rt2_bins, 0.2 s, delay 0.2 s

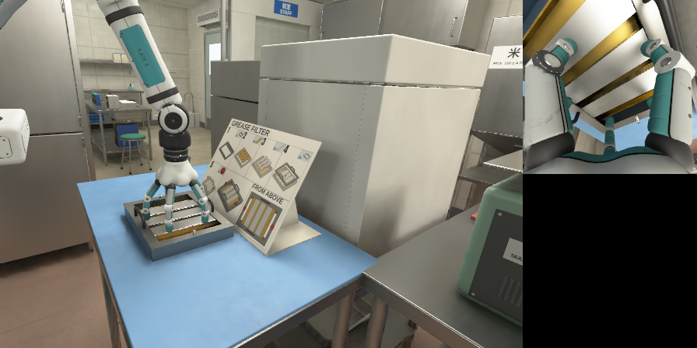R 465 -156 51, 0 1 -100, 0 -100 -1, 141, tips 0 -80 147, 74 -24 148, 46 63 148, -46 63 147, -75 -25 148. Base. Camera 221 -859 408, 56 77 -32, 82 -58 4

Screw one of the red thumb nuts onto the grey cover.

0 128 128 134 128 128 128 40 128 133 128 123 129 128 126 124 128 131 123 128 132 129 128 128 128 128
